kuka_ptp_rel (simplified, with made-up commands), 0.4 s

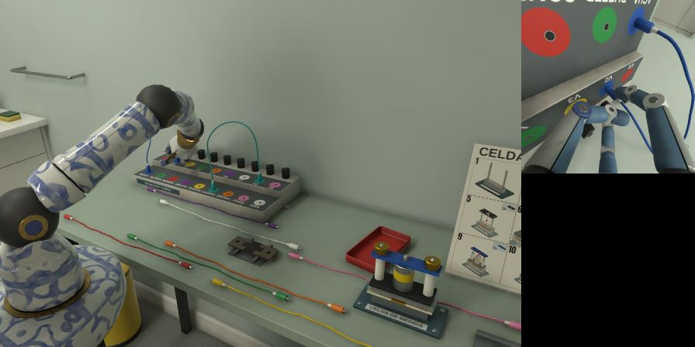R joints 16 61 44 78 15 21 -74, 711 256 81, 39 67 -64, 32 55 77, 23, tips 0 22 119, 17 9 146, -16 9 146. Torso joints 537. Base. Camera -262 -752 626, 75 52 -41, 55 -83 -5

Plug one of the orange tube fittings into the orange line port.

PTP_REL {A1 3.21, A2 -3.74, A3 1.14, A4 3.41, A5 0.29, A6 1.44, A7 0.17}
GRIP(23.9)
